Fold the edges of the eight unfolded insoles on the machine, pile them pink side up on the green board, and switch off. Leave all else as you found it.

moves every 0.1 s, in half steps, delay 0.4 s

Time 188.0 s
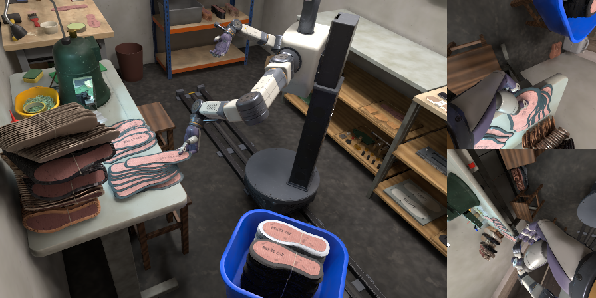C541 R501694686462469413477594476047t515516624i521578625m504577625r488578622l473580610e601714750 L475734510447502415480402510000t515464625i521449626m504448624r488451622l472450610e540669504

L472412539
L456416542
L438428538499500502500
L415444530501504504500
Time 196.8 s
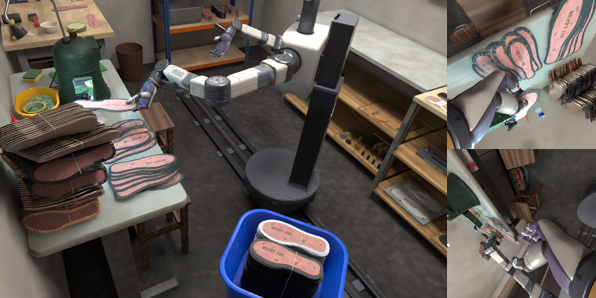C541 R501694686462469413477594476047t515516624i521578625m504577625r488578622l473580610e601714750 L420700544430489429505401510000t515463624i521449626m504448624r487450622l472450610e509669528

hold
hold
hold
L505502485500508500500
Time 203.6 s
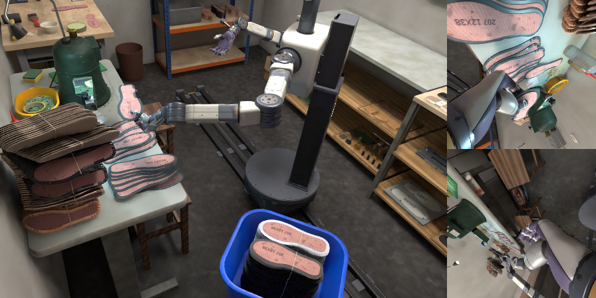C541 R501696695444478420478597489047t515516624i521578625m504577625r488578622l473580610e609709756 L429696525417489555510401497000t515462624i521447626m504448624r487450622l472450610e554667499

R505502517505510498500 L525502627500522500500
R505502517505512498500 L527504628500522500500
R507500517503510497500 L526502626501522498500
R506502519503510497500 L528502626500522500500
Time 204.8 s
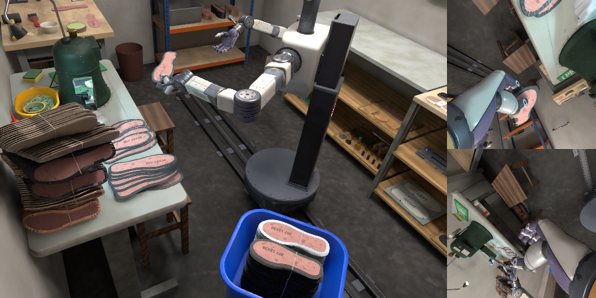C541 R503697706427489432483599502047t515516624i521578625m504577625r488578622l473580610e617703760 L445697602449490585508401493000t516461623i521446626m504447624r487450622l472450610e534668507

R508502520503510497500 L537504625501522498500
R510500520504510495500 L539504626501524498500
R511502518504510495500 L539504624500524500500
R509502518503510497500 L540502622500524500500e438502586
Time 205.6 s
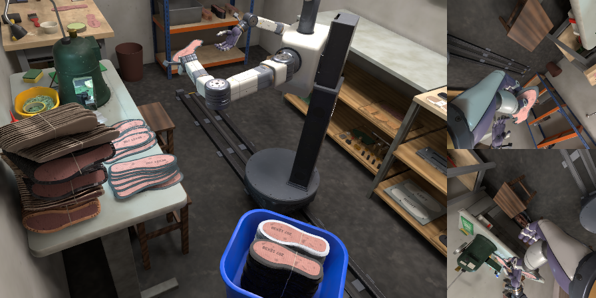C541 R506698714418496442489599509047t515516624i521578625m504577625r488578622l473580610e623699762 L461699653478490597505401491000t516461624i521446626m504447624r487450622l472450610e507672530

hold
hold
hold
hold
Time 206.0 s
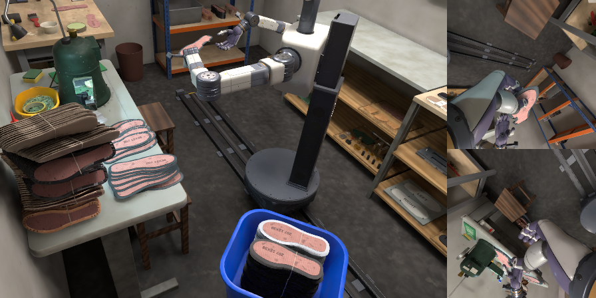C541 R507698717416498446491599511047t515516624i521578625m504577625r488578622l473580610e624698763 L467699670489490599503401490000t516461624i521446626m504447624r487450622l472450610e500672542

hold
hold
hold
hold
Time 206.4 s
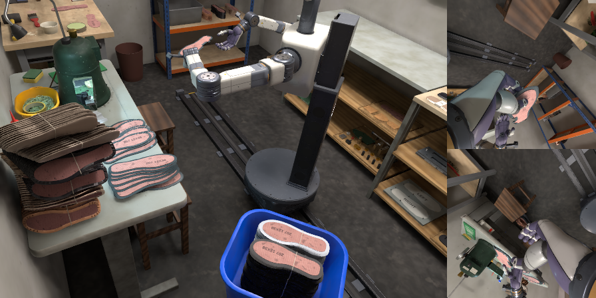C541 R507698716416498446491599511047t515516624i521578625m504577625r488578622l473580610e624698763 L467699669489490599503401490000t515461624i521446626m504447624r487450622l472450610e500672542

hold
hold
hold
hold
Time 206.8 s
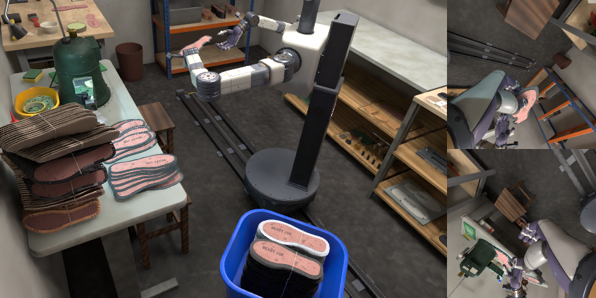C541 R507698716416498446491599511047t515516624i521578625m504577625r488578622l473580610e624698763 L467699669489490599503401490000t515461624i521446626m504447624r487450622l472450610e500672542

hold
hold
hold
hold
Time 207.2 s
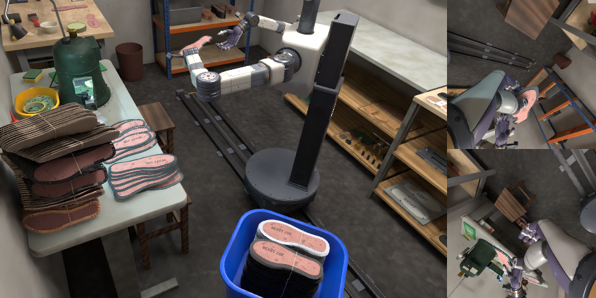C541 R507698716416498446491599511047t515516624i521578625m504577625r488578622l473580610e624698763 L467699669489490599503401490000t515461624i521446626m504447624r487450622l472450610e500672542

hold
hold
hold
hold
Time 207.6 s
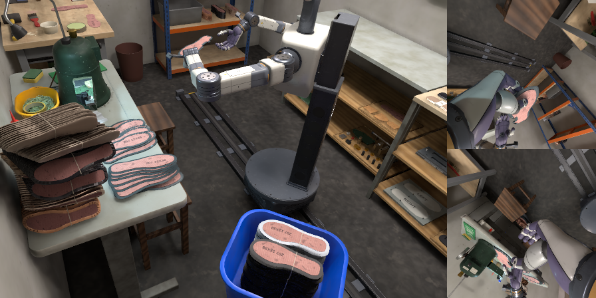C541 R507698716416498446491599511047t515516624i521578625m504578625r488578622l473580610e624698763 L467699669489490599503401490000t515461624i521446626m504447624r487450622l472450610e500672542

hold
Lt499488495
hold
hold
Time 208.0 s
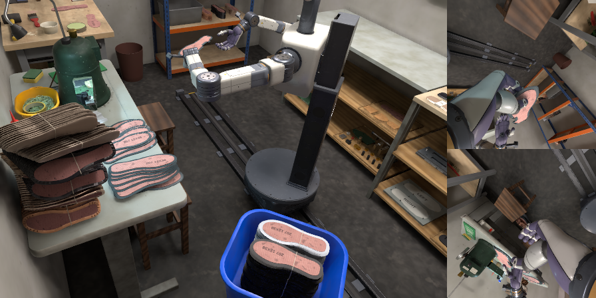C541 R507698716416498446491599511047t515516624i521578625m504577625r488578622l473580610e624698763 L467699669489490599503401490000t515461624i521446626m504447624r487450622l472450610e500672542

hold
hold
hold
hold
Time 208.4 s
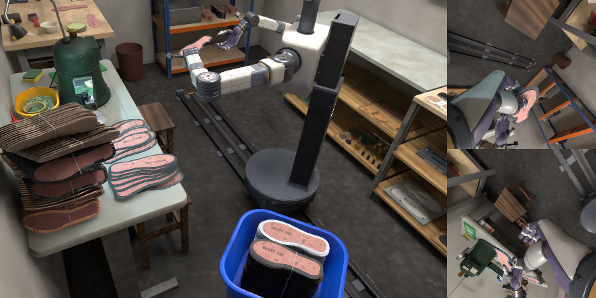C541 R507698716416498446491599511047t515516624i521578625m504577625r488578622l473580610e624698763 L467699669489490599503401490000t515461624i521446626m504447624r487450622l472450610e500672542

hold
hold
hold
hold
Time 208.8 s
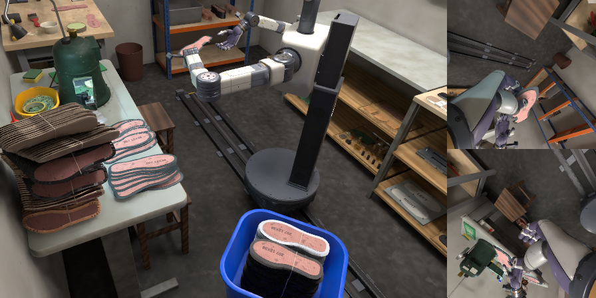C541 R507698716416498446491599511047t515516624i521578625m504577625r488578622l473580610e624698763 L467699669489490599503401490000t515461624i521446626m504447624r487450622l472450610e500672542

hold
hold
hold
hold
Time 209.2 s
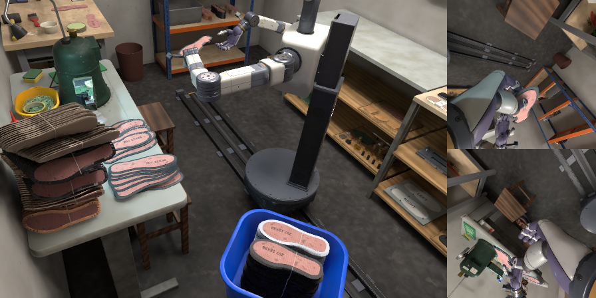C541 R507698716416498446491599511047t515516624i521578625m504577625r488578622l473580610e624698763 L467699669489490599503401490000t515461624i521446626m504447624r487450622l472450610e500672542

hold
hold
hold
hold
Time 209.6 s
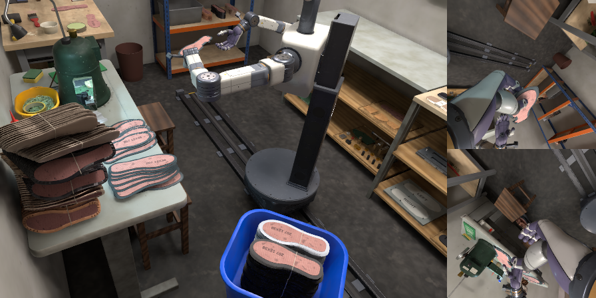C541 R507698716416498446491599511047t515516624i521578625m504577625r488578622l473580610e624698763 L467699669489490599503401490000t515461624i521446626m504447624r487450622l472450610e500672542

hold
hold
hold
hold
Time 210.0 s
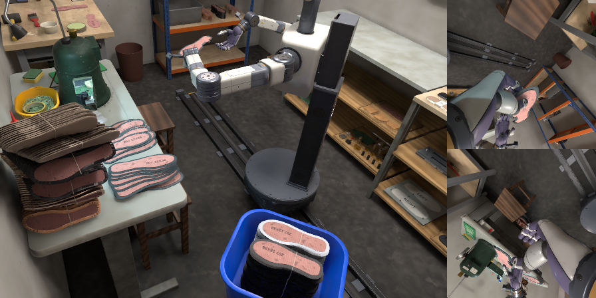C541 R507698716416498446491599511047t515516624i521578625m504577625r488578622l473580610e624698763 L467699669489490599503401490000t515461624i521446626m504447624r487450622l472450610e500672542

hold
hold
hold
hold
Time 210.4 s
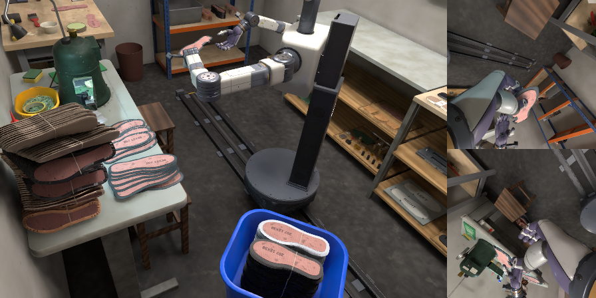C541 R507698716416498446491599511047t515516624i521578625m504578625r488578622l473580610e624698763 L467699669489490599503401490000t515461624i521446626m504447624r487450622l472450610e500672542

hold
hold
hold
Li500508497m500503499
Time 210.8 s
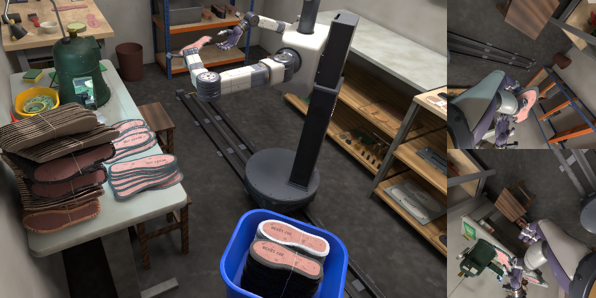C541 R507698716416498446491599511047t515516624i521578625m504577625r488578622l473580610e624698763 L467699669489490599503401490000t515461624i521446626m504447624r487450622l472450610e500672542

hold
hold
hold
hold
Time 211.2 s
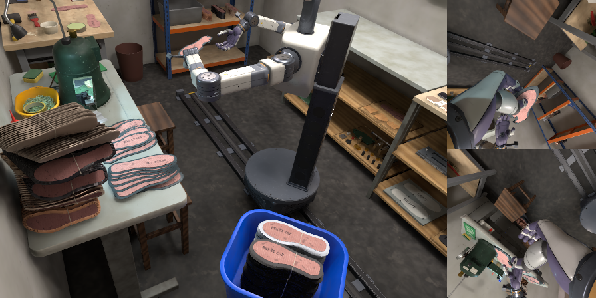C541 R507698716416498446491599511047t515516624i521578625m504577625r488578622l473580610e624698763 L467699669489490599503401490000t515461624i521446626m504447624r487450622l472450610e500672542

hold
hold
hold
hold
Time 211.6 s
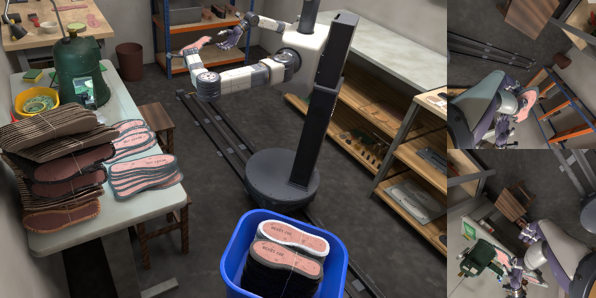C541 R507698716416498446491599511047t515516624i521578625m504577625r488578622l473580610e624698763 L467699669489490599503401490000t515461624i521446626m504448624r487450622l472450610e500672542

hold
hold
hold
hold
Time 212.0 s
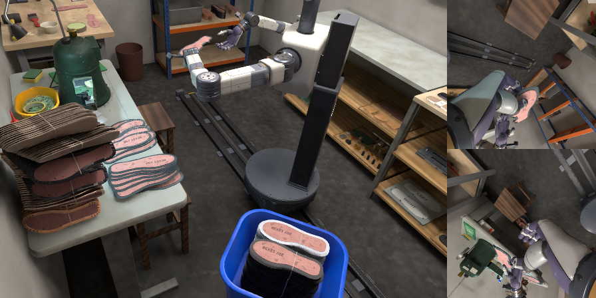C541 R507698716416498446491599511047t515516624i521578625m504577625r488578622l473580610e624698763 L467699669489490599503401490000t515461624i521446626m504448624r487450622l472450610e500672542

hold
hold
hold
hold
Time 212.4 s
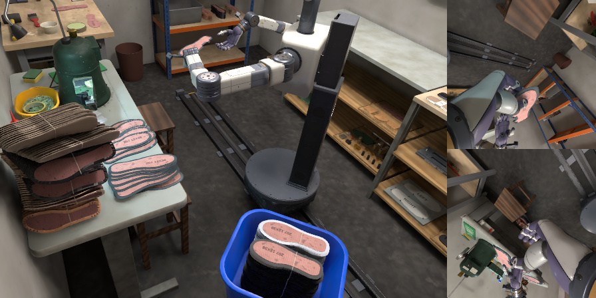C541 R507698716416498446491599511047t515516624i521578625m504577625r488578622l473580610e624698763 L467699669489490599503401490000t515461624i521446626m504448624r487450622l472450610e500672542

hold
hold
hold
hold
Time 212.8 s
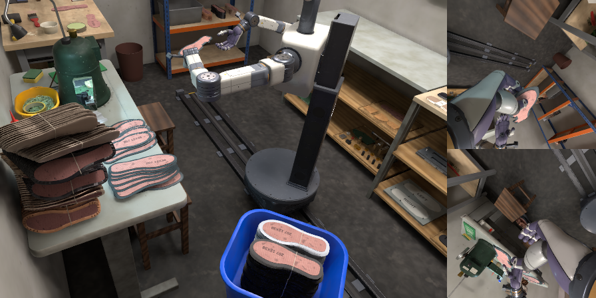C541 R507698716416498446491599511047t515516624i521578625m504577625r488578622l473580610e624698763 L467699669489490599503401490000t515461624i521446626m504448624r487450622l472450610e500672542

hold
hold
L490500469499478502500
L479500440499458502500
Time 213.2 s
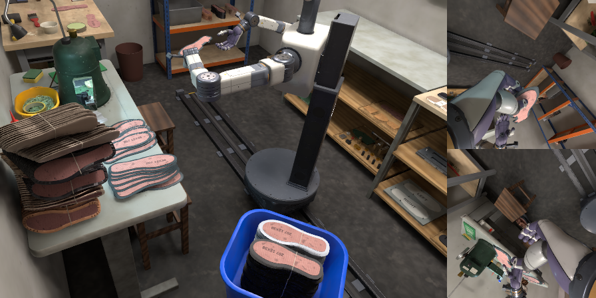C541 R507698716416498446491599511047t515516624i521578625m504577625r488578622l473580610e624698763 L467699669489490599503401490000t515461624i521446626m504448624r487450622l472450610e500672542

L473496414499446502500t500488496m501503498
L467498406499442502500
L463498398499440502500
L462496391499440502500
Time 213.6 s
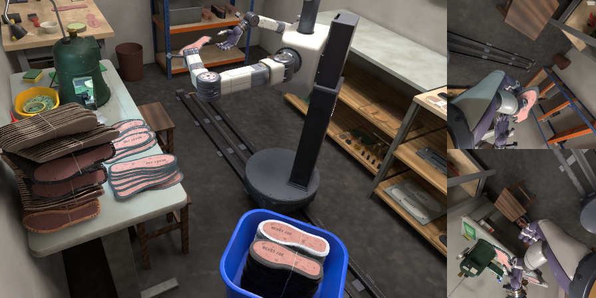C541 R507698717416498446491599511047t515516624i521578625m504577625r488578622l473580610e624698763 L465699666480490598505401491000t515461624i521446626m504448624r487450622l472450610e502670538

L464496384499440502500
L467496383497440501500
L468498379497440501500
L469498377497440501500e530492468
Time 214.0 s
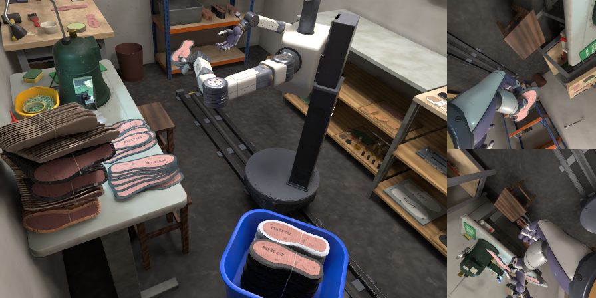C541 R507698716416498446491599511047t515516624i521578625m504577625r488578622l473580610e624698763 L457699646444491583509401495000t515462624i521446626m505448624r487450622l472450610e510673527

L474500374497442501500e529486472
L476498373497442501500
L480498374497442501500
L482498375496440499500
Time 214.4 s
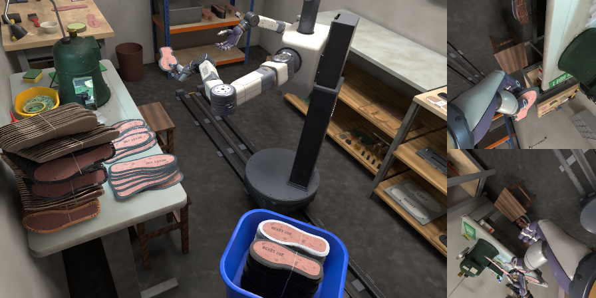C541 R507698716416498446491599511047t515516624i521578625m504578625r488578622l473580610e624698763 L449698621416491554511401501000t515462624i521446626m505448624r487450622l472450610e517673520

L486500375496440499500
L488500375496440499500
L493500379498440499500
L496498384499440497500
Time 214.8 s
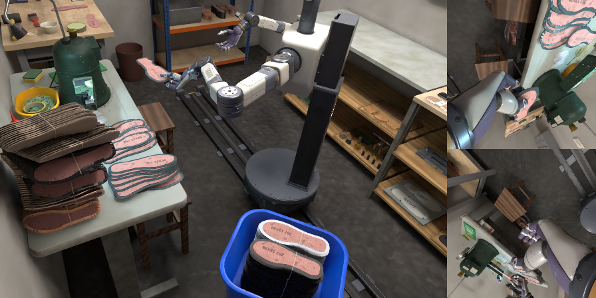C541 R507698716416498446491599511047t515516624i521578625m504577625r488578622l473580610e624698763 L445698597403490522511401506000t515462624i521446626m505448624r487450622l472450610e521672516

L498500389497440497500
L501500394497438497500
L501500407499440497500
L495500416499444497500
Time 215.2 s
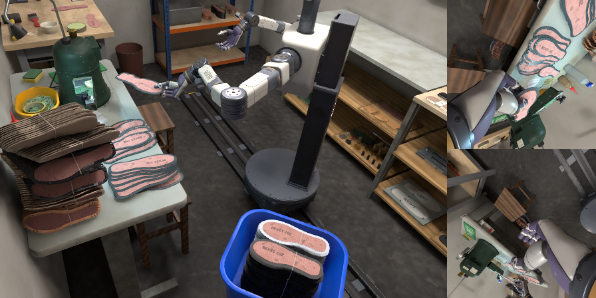C541 R507698716416498446491599511047t515516624i521578625m504577625r488578622l473580610e624698763 L443697568403491477507401512000t515462624i521446626m505448624r487450622l472450610e524671513

L468500427499456497500e474498521
L434500439499470497500
L401500451501484498500
L382502457
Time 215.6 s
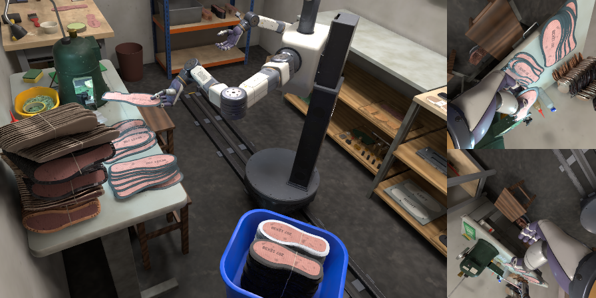C541 R507698716416498446491599511047t515516624i521578625m504577625r488578622l473580610e624698763 L443697546420491441500401515000t515462624i521446626m505448624r487450622l472450610e522672515

L370500459500500500500
L370500461
L409500475
L459500490
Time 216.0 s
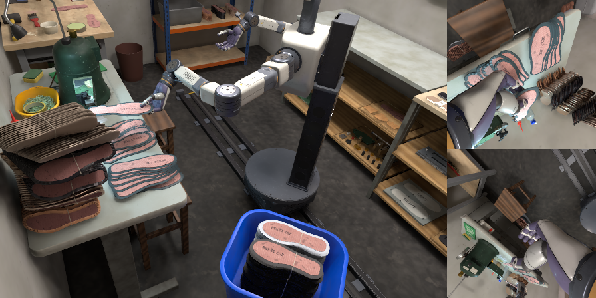C541 R507698716416498446491599511047t515516624i521578625m504577625r488578622l473580610e624697763 L430697533433492426495401515000t515462624i521446626m505448624r487450622l472450610e515672521

L492498499t501487496i499507498r501503499
hold
hold
L499502502500502500500
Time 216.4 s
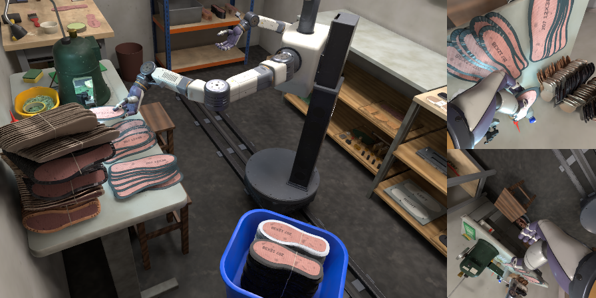C541 R507698716416498446491599511047t515516624i521578625m504577625r488578622l473580610e624697763 L408697527433492426495401515000t515462624i521446626m505448624r487450622l472450610e507674531

hold
hold
hold
hold
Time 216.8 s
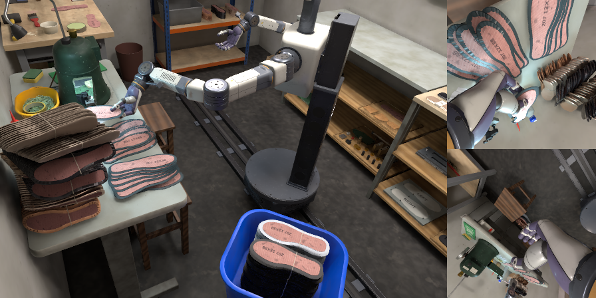C541 R507698716416498446491599511047t515516624i521578625m504577625r488578622l473580610e624697763 L408697527433492427495401515000t516461624i521446626m505448624r488451622l472450610e508674530

hold
hold
hold
hold
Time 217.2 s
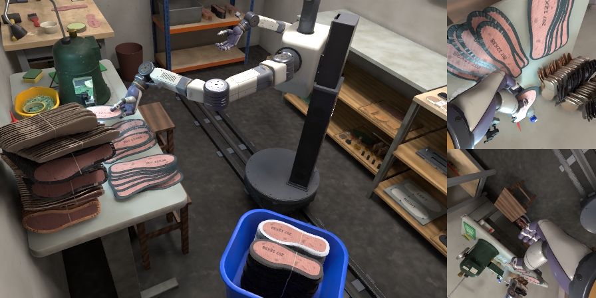C541 R507698716416498446491599511047t515516624i521578625m504578625r488578622l473580610e624697763 L408697527432492427495401515000t516461624i521446626m505448624r488451622l472450610e508674530

hold
hold
hold
hold
